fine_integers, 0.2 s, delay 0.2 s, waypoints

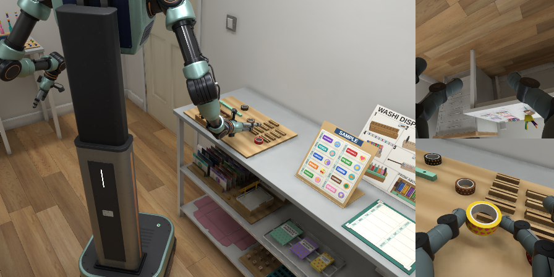R 282 -526 68, 82 -46 -34, -42 -89 20, 59, tips 0 -29 149, 12 71 147, -12 24 150. L 206 477 107, -23 49 -84, -95 -28 9, 68, tips 0 34 145, 12 -71 147, -12 -32 147. Base. Camera -1207 -550 943, 83 11 -55, 16 -99 4
28183,-52626,6781,22521,-3410,14992,5906,0,-2899,14864,1151,7057,14680,-1152,2376,14958,20642,47669,10657,-22117,16955,7276,6827,0,3373,14515,1152,-7083,14707,-1151,-3245,14687,0,0,0

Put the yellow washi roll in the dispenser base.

29687,-49350,12781,19651,-9617,16060,4413,0,-2709,14812,1151,7063,14674,-1152,1846,14838,20592,47691,10665,-22127,16966,7266,6854,0,3436,14607,1151,-7080,14712,-1151,-3368,14774,-11,16,6
